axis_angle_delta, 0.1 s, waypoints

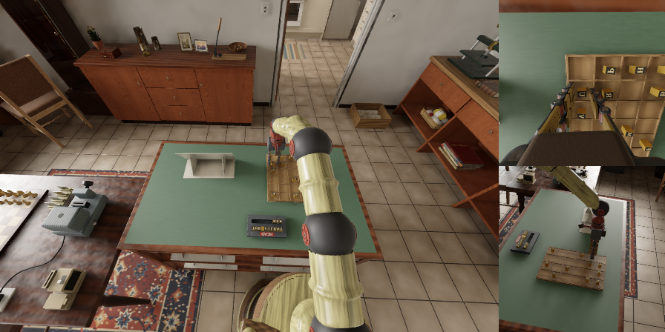R 766 232 44, 0 0 -100, 23 -97 0, 32. Base. Camera 54 212 943, 58 14 -81, 23 -97 0

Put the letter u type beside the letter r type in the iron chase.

position: 0.0 0.0 0.0; rotation: 0.24 -0.49 -0.84 0.3; gripper: 1.5
base: 0.0 0.1 0.0
